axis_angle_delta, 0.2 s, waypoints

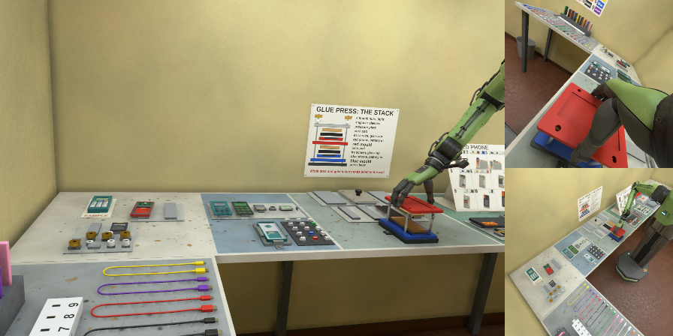R 253 -308 104, 3 8 -100, 97 22 5, 96, tips 14 -15 121, 22 112 121, 4 111 123, -12 111 119. Base. Camera 825 894 478, -2 -97 -23, -100 0 7

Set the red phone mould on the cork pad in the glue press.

position: 0.2 -0.1 0.1; rotation: -0.42 -0.89 -0.15 0.1; thumb: -0.1 2.4 0.4; index: 0.0 -1.9 0.6; middle: 0.0 -0.9 0.1; ring: 0.0 -0.6 0.2
base: 0.0 0.0 0.0
